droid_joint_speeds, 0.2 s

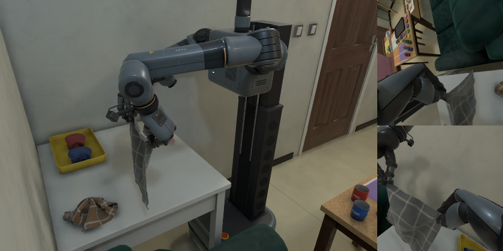R joints 59 37 -63 113 20 -69 83, 593 80 1065, 25 29 -92, 94 14 30, 0, tips 14 44 123, 24 50 125, 6 52 127, -13 48 121. L joints 98 63 -98 72 128 -101 143, 597 281 1070, -4 -63 -78, 60 -64 48, 0, tips 14 -43 123, 24 -50 125, 6 -50 126, -13 -48 121. Torso joints 686. Base. Camera 861 925 1477, -46 -76 -46, -86 51 0

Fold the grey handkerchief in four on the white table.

[0.00, 0.00, 0.00, 0.00, 0.00, 0.00, 0.00, 0.99, 0.000, 0.000, 0.000, 0.000, 0.000, 0.000, 0.000, 0.000, 0.000, 0.000, 0.000, 0.000, 0.00, 0.00, 0.00, -0.01, 0.00, 0.00, 0.00, 1.00, 0.000, 0.000, 0.000, 0.000, 0.000, 0.000, 0.000, 0.000, 0.000, 0.000, 0.000, 0.000, 0.000, 0.000, 0.000, 0.00]
